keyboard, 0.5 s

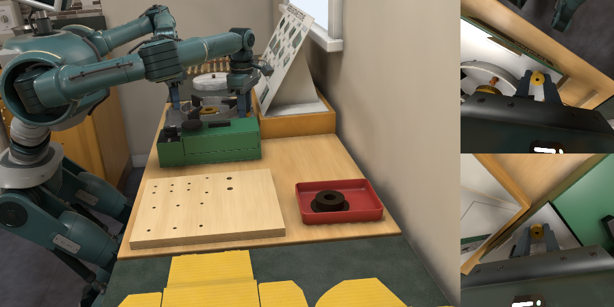R 9 424 1204, -1 100 0, -43 0 -90, 26. L -209 424 1337, 1 100 0, -33 0 95, 26. Base. Camera 506, -3 41 91, 100 8 0

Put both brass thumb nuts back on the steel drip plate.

R> f1 w1 e60 x24 L> e60 x24
